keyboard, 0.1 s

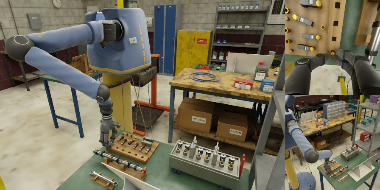R -216 727 918, 0 100 0, -44 0 -90, 16, tips 0 -20 176, 15 18 178, -15 18 178. Camera 763, -1 41 91, 100 2 0

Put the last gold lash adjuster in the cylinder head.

> x8 thumb 0 3 0 index 0 -2 0 middle 0 -2 0
